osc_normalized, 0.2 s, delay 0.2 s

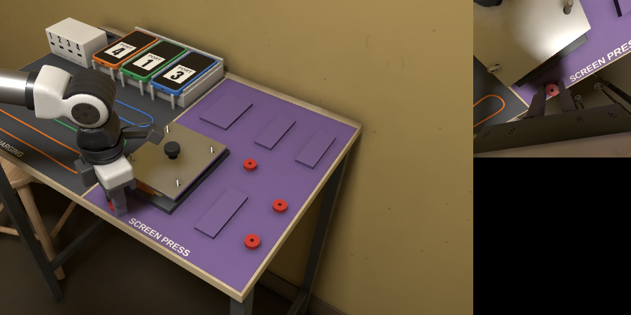R 570 57 868, 0 1 -100, -43 -90 -1, 25. Base. Camera 217 -361 1471, 64 33 -69, 48 -87 3

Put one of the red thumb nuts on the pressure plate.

[0.000, 0.000, 0.069, 0.000, 0.000, 0.070, 0.73, 0.000, 0.000, 0.000]
